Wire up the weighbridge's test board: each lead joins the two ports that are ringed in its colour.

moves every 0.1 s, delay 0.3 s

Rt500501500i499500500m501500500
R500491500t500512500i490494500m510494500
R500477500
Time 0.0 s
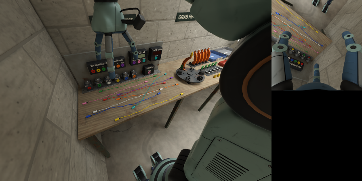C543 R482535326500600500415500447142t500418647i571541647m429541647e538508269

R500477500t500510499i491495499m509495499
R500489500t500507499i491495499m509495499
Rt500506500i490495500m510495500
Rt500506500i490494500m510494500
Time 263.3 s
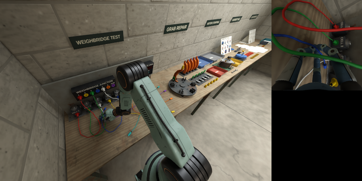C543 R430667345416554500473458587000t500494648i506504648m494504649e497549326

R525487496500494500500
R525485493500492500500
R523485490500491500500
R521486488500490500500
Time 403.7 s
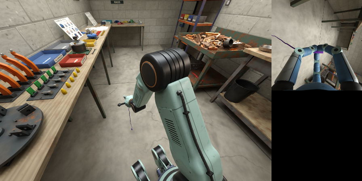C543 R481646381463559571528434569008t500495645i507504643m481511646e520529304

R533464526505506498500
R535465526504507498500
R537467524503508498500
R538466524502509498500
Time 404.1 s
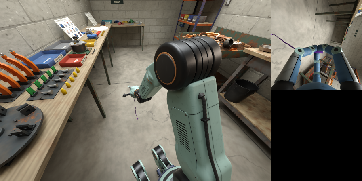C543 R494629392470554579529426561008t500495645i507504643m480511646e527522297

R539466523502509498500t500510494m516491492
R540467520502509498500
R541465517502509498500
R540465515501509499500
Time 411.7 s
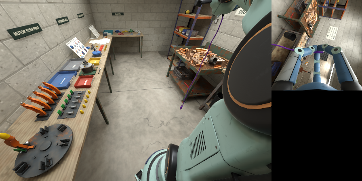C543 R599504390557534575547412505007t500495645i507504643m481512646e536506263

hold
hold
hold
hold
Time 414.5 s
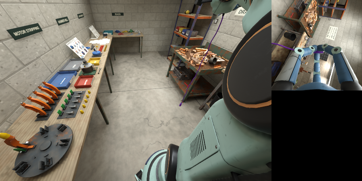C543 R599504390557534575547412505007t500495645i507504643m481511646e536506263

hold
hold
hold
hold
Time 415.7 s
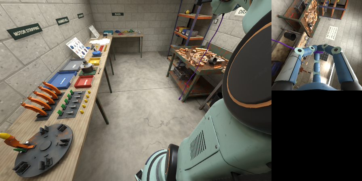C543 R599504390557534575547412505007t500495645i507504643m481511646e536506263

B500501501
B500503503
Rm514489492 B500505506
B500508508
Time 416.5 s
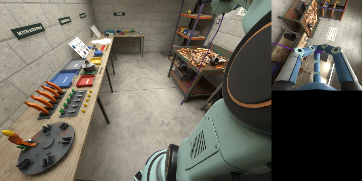C543 R599504390557534575547412505007t500495645i507504643m481512646e536507263

B499519520
B499521523
B499523525
B499525526
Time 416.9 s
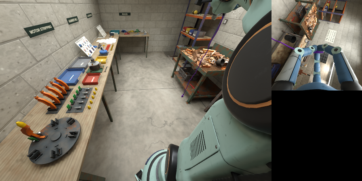C543 R599504390557534575547412505007t500495645i507504643m481512646e535507262

B499527528
B498528530
Rm514488492 B498530532
B498531533
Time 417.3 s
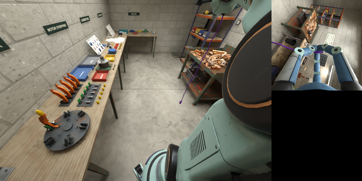C543 R599504390557534575547412505007t500495645i507504643m481512646e535507262

B498533535
B498534536
B498535538
B497536539
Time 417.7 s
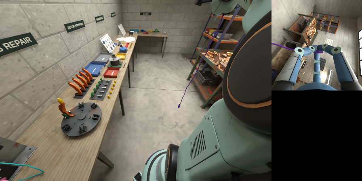C543 R599504390557534575547412505007t500495645i507504643m481512646e535506262

B497537539
B497538540
B497539541
B497540542
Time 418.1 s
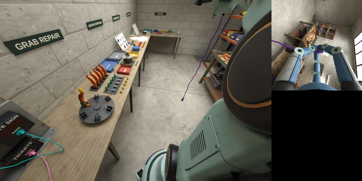C543 R599504390557534575547412505007t500495645i507504643m481512646e536506263

B498540542
B498539542
B497540542
B497540543
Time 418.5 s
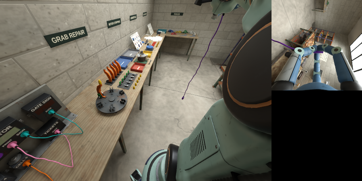C543 R599504390557534575547412505007t500495645i507504643m481512646e536507263

B497541543
B497541543
B497540542
B497539542
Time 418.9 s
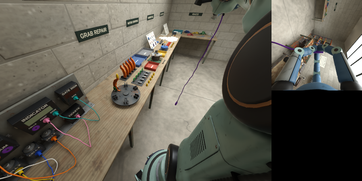C543 R599504390557534575547412505007t500495645i507504643m481511646e536507263

B497539542
B497539541
B497538540
B498536538
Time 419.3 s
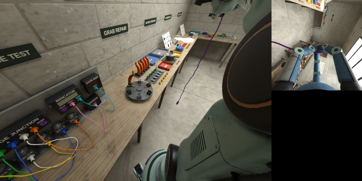C543 R599504390557534575547412505007t500495645i507504643m481511646e534507262

B498536538
Rm513488492 B498534537
B498533535
B498532534
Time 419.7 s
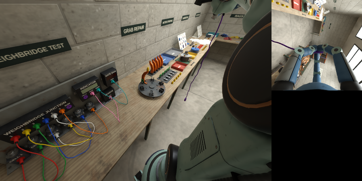C543 R599503390557534575547412505007t500495645i507504643m481511646e536506263

B498530531
Rm516491492 B498528530
B498526528
B499525527
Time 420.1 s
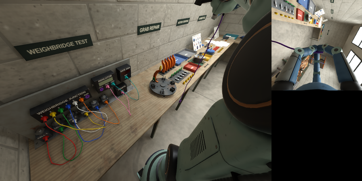C543 R599504390557534575547412505007t500495645i507504643m481511646e535506262

B499523525
B499521522
B499519520
B499517518
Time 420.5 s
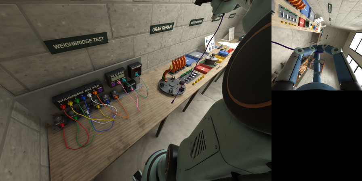C543 R599504390557534575547412505007t500495645i507504643m481512646e535506263

Rm514489492 B499515516
B499513513
B500510511
B500508509
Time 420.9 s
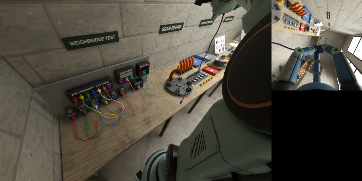C543 R599504390557534575547412505007t500495645i507504643m481512646e536506263

B500506507
B500504504
hold
hold
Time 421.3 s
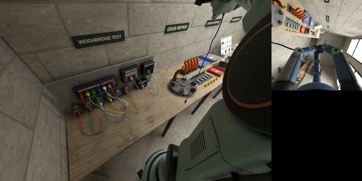C543 R599504390557534575547412505007t500495645i507504643m481512646e536506263

hold
hold
hold
hold
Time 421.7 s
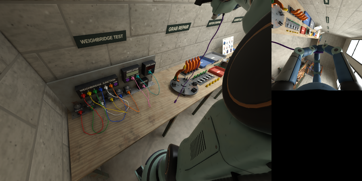C543 R599504390557534575547412505007t500495645i507504643m481512646e536506263

hold
Rm514488492
hold
hold
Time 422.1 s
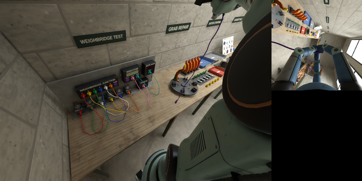C543 R599504390557534575547412505007t500495645i507504643m481512646e536506263

hold
hold
hold
hold
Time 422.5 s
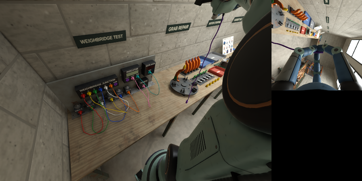C543 R599504390557534575547412505007t500495645i507504643m481511646e536506263

hold
hold
hold
hold
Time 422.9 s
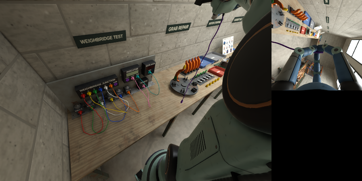C543 R599504390557534575547412505007t500495645i507504643m481511646e536506263

hold
hold
hold
hold
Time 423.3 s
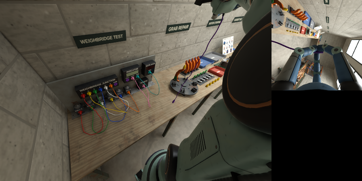C543 R599504390557534575547412505007t500495645i507504643m481511646e536506263

hold
hold
hold
hold
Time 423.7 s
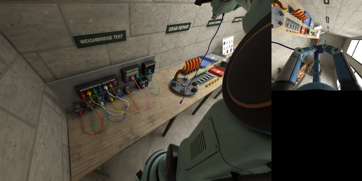C543 R599504390557534575547412505007t500495645i507504643m481511646e536506263

hold
hold
hold
hold
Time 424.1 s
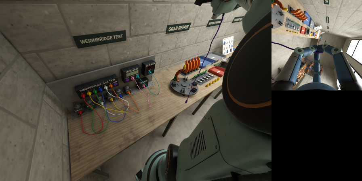C543 R599504390557534575547412505007t500495645i507504643m481511646e536506263

hold
hold
hold
hold
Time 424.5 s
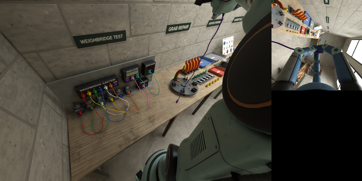C543 R599504390557534575547412505007t500495645i507504643m481511646e536506263

Rm513488492
hold
hold
hold
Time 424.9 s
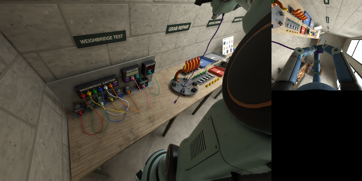C543 R599504390557534575547412505007t500495645i507504643m481511646e536506263

Rm516491492
hold
hold
hold
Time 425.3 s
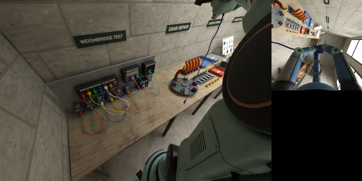C543 R599504390557534575547412505007t500495645i507504642m481511646e536506263

hold
hold
Rm514489492
hold
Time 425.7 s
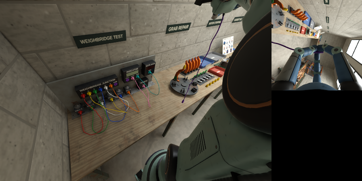C543 R599504390557534575547412505007t500495645i507504643m481512646e536506263

hold
hold
hold
hold
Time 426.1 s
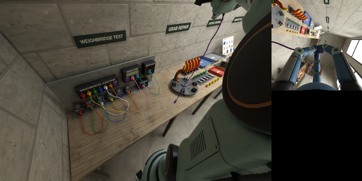C543 R599504390557534575547412505007t500495645i507504642m481512646e536506263

hold
hold
hold
hold
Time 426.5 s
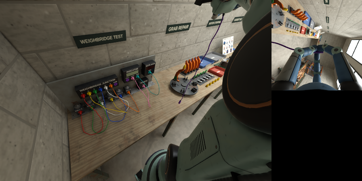C543 R599504390557534575547412505007t500495645i507504642m481512646e536506263

hold
hold
Rm514488492
hold
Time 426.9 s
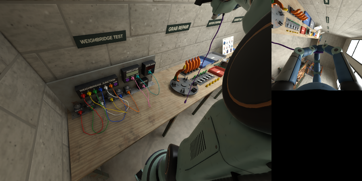C543 R599504390557534575547412505007t500495645i507504642m481512646e536506263

hold
hold
R500501500
R497505502500498501500
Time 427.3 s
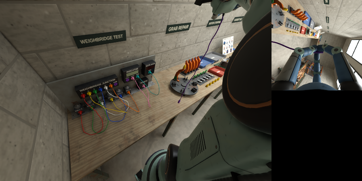C543 R599504390557534575547412505007t500495645i507504642m481511646e536506263

R494509505500496502500
R493513507500495503500
R491517509500494504500
R489521510501492505500
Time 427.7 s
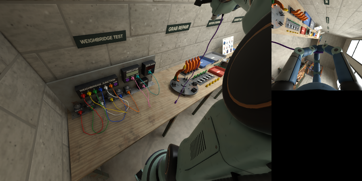C543 R598505390555535576547412506007t500495645i507504642m481511646e536506263

R487525510501491505500
R486529508500492504500
R485533506499493504500
R484538503498493503500
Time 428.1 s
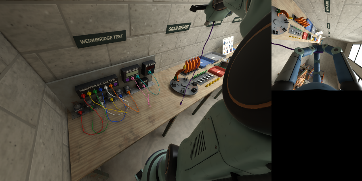C543 R594512394547537580551415509007t500495645i507504642m481511646e536506263

R484541500497494502500
R482544496495494501500
R480546494493494500500
R476548493492493499500
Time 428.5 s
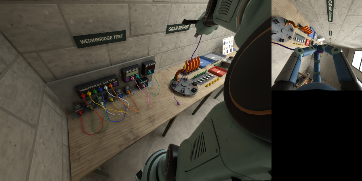C543 R587528396535541584555418517007t500495645i507504642m481511646e535507261

R474547493491492498500
R472546492489491498500
R470545491489490498500
R468543490489490497500
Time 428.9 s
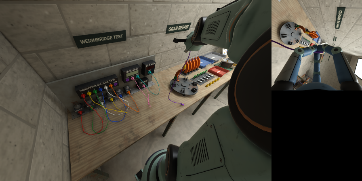C543 R579546394528547583552419528007t500495645i507504642m481511646e535507259

R467541489488489496500m513488492
R466540487487488497500
R465540486487487497500
R465538484487486496500
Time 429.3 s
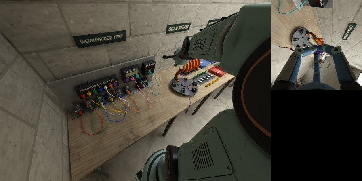C543 R566566390519559578544423547007t500495645i507504642m481511646e536507258

R466536483488486496500
R467534481488485496500
R467534479488485495500m516491492
R468531478488485495500
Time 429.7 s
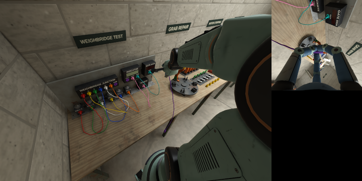C543 R551583383510572569528432567007t500495645i507504642m481511646e537506259

R468530477488485496500
R469527477489485496500
R470526477490484496500
R469525477491483496500
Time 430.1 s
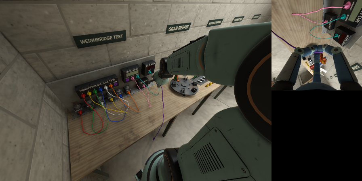C543 R537598374502582557507443582007t500495645i507504642m481512646e539506261

R469523476491483496500
R469520477492483496500m514489492
R468520477492483496500
R469519477493483496500
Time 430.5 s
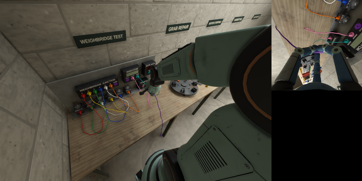C543 R523610363496590544483456588007t500495645i507504642m481512646e539506264

R468517477494483496500
R467516477494482497500
R467515477494482497500
R467514477495482497500
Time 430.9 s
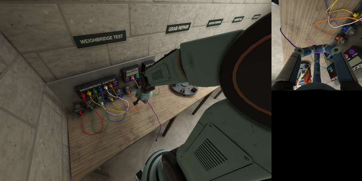C543 R508620351493595531456469584007t500495645i507504642m481512646e538507269

R467513476495481497500
R468513474495481497500
R469513473496482497500
R470514472496482497500
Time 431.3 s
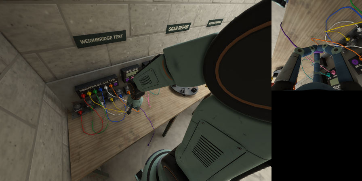C543 R494626341491597521433478571007t500495645i507504642m481512646e535507274

R470514471496482497500
R470516471496482497500
R470518469496481497500m514488492
R469522468496481497500
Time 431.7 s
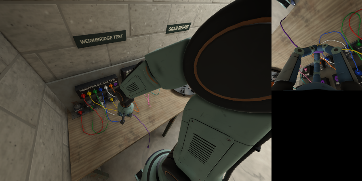C543 R482631330492599514417485554007t500495645i507504642m481512646e530508277

R468525469496483497500
R469528472496485497500
R470531474497487498500
R473531479498490499500
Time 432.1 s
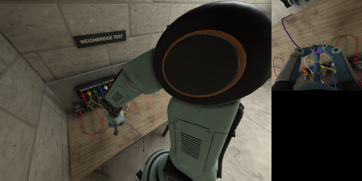C543 R469639317494600507405493529007t500495645i507504642m481511646e520511281

R477531482498492499500
R482529486498495499500
R485528487499496499500
R488526488499496500500
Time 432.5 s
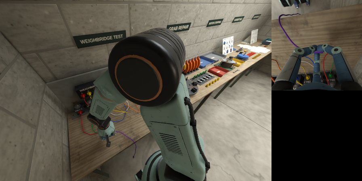C543 R455654305498600502400498509007t500495645i507504642m481511646e500520286

R491524490500497500500
R494521493500498500500
R496518495500498500500
R497514497
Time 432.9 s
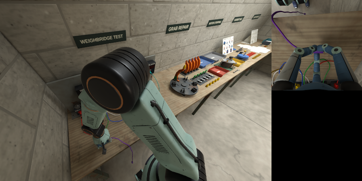C543 R450665299500600500400500503007t500495645i507504642m481511646e491526287

R498511498
R499506499
Rm515491492
hold
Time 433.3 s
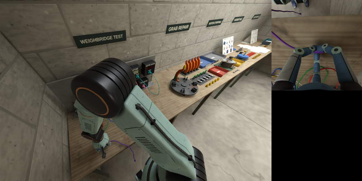C543 R448673297500600500400500500007t500495645i507504642m481511646e484532288

hold
hold
hold
hold
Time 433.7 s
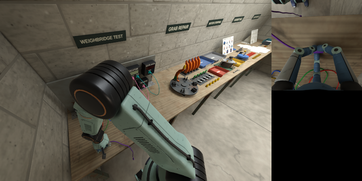C543 R447674297500600500400500500007t500495645i507504642m481512646e483532288

hold
hold
hold
hold
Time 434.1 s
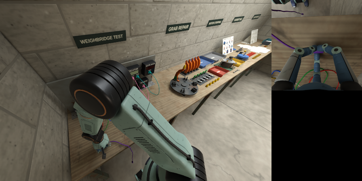C543 R447674297500600500400500500007t500495645i507504642m481512646e483532288

hold
hold
hold
hold
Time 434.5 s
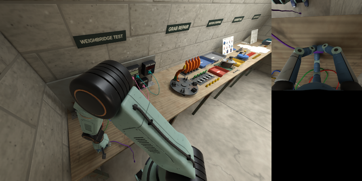C543 R447674297500600500400500500007t500495645i507504642m481512646e483532288

hold
hold
hold
hold
